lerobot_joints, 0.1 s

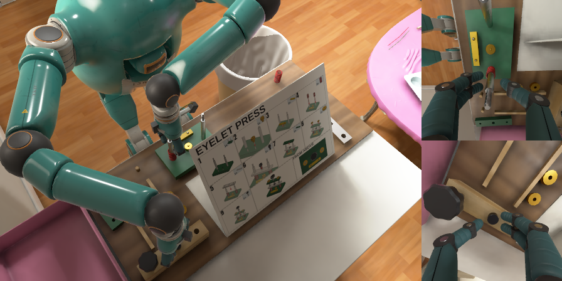R joints 118 60 -82 70 99 -88 -91, 637 -239 88, 0 0 -100, -59 80 0, 30, tips 0 -24 145, 12 24 147, -12 23 147. L joints 144 28 -95 92 -63 75 82, 419 -100 123, -3 0 -100, 100 -8 -3, 29, tips 0 23 145, 12 -22 146, -12 -23 147. Torso joints 346. Base. Camera 834 -287 900, -40 31 -86, 60 80 1
{"right_j1.pos": 117.6, "right_j2.pos": 60.1, "right_j3.pos": -81.7, "right_j4.pos": 69.8, "right_j5.pos": 98.9, "right_j6.pos": -88.3, "right_j7.pos": -90.9, "right_grip.pos": 24, "right_thumb_x.pos": 0.0, "right_thumb_y.pos": -23.9, "right_thumb_z.pos": 145.2, "right_index_x.pos": 11.5, "right_index_y.pos": 23.6, "right_index_z.pos": 146.9, "right_middle_x.pos": -11.5, "right_middle_y.pos": 23.2, "right_middle_z.pos": 147.0, "left_j1.pos": 143.7, "left_j2.pos": 28.4, "left_j3.pos": -94.6, "left_j4.pos": 91.6, "left_j5.pos": -62.9, "left_j6.pos": 75.1, "left_j7.pos": 82.5, "left_grip.pos": 23, "left_thumb_x.pos": 0.0, "left_thumb_y.pos": 23.5, "left_thumb_z.pos": 145.3, "left_index_x.pos": 11.5, "left_index_y.pos": -22.4, "left_index_z.pos": 146.4, "left_middle_x.pos": -11.5, "left_middle_y.pos": -22.6, "left_middle_z.pos": 146.8, "t1.pos": 346.3, "forward.pos": 0.0, "left.pos": 0.0, "turn_left.pos": 0.0}

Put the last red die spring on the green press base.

{"right_j1.pos": 117.6, "right_j2.pos": 60.1, "right_j3.pos": -81.7, "right_j4.pos": 69.7, "right_j5.pos": 98.8, "right_j6.pos": -88.3, "right_j7.pos": -90.9, "right_grip.pos": 25, "right_thumb_x.pos": 0.0, "right_thumb_y.pos": -24.5, "right_thumb_z.pos": 145.2, "right_index_x.pos": 11.5, "right_index_y.pos": 23.7, "right_index_z.pos": 146.9, "right_middle_x.pos": -11.5, "right_middle_y.pos": 23.8, "right_middle_z.pos": 146.9, "left_j1.pos": 147.2, "left_j2.pos": 33.9, "left_j3.pos": -92.9, "left_j4.pos": 94.4, "left_j5.pos": -59.3, "left_j6.pos": 78.6, "left_j7.pos": 81.1, "left_grip.pos": 30, "left_thumb_x.pos": 0.0, "left_thumb_y.pos": 27.7, "left_thumb_z.pos": 145.2, "left_index_x.pos": 11.5, "left_index_y.pos": -27.0, "left_index_z.pos": 146.4, "left_middle_x.pos": -11.5, "left_middle_y.pos": -27.3, "left_middle_z.pos": 146.7, "t1.pos": 346.5, "forward.pos": 0.0, "left.pos": 0.0, "turn_left.pos": 0.0}
